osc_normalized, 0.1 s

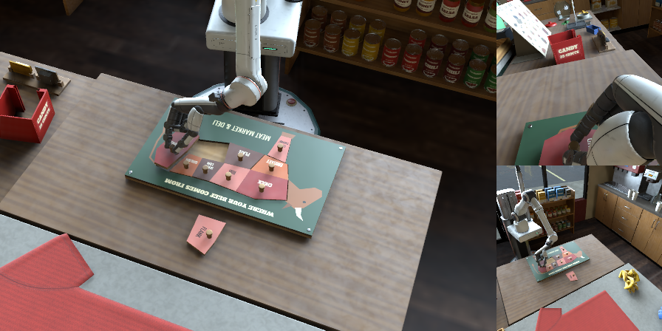R 623 -125 59, 59 -35 -72, -56 -83 -6, 4, tips 23 47 177, 23 80 178, 9 64 89, -14 61 79, -31 59 72. Base. Camera 1810 266 1487, -62 -9 -78, -15 99 1

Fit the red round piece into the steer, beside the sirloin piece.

[0.000, 0.001, -0.011, 0.000, 0.000, 0.000, 1.00, 0.000, 0.000, 0.000, 0.000, 0.000, 0.000, 0.000, 0.000, 0.000, 0.000, 0.000, 0.000, 0.000, 0.000, 0.000, 0.000, 0.000, 0.000]
